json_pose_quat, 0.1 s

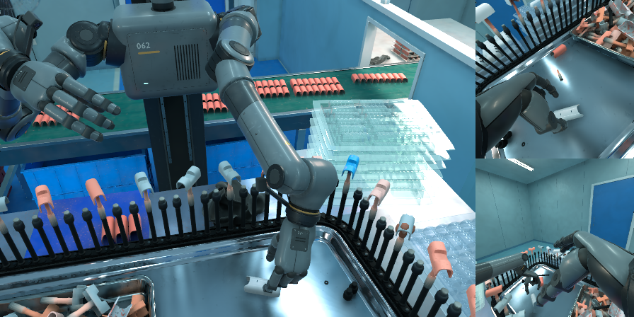R 612 -130 422, 5 75 -66, 90 25 35, 96, tips 17 -13 122, 29 106 124, 6 107 125, -18 107 121. L 726 138 75, -27 -22 -94, -95 23 22, 32, tips 17 -13 124, 26 -79 125, 6 -44 75, -13 -40 67. Camera 1193 -29 743, -78 16 -61, 21 98 0
{"right": {"position": [0.612, -0.130, 0.422], "rotation": [0.202, -0.494, -0.766, -0.359], "gripper": 0.096, "thumb": [0.017, -0.013, 0.122], "index": [0.029, 0.106, 0.124], "middle": [0.006, 0.107, 0.125], "ring": [-0.018, 0.107, 0.121]}, "left": {"position": [0.726, 0.138, 0.075], "rotation": [0.175, 0.622, -0.763, 0.000], "gripper": 0.032, "thumb": [0.017, -0.013, 0.124], "index": [0.026, -0.079, 0.125], "middle": [0.006, -0.044, 0.075], "ring": [-0.013, -0.040, 0.067]}}

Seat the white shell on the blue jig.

{"left": {"position": [0.720, 0.135, 0.047], "rotation": [0.187, 0.621, -0.761, 0.009], "gripper": 0.028, "thumb": [0.017, -0.016, 0.124], "index": [0.026, -0.076, 0.125]}}
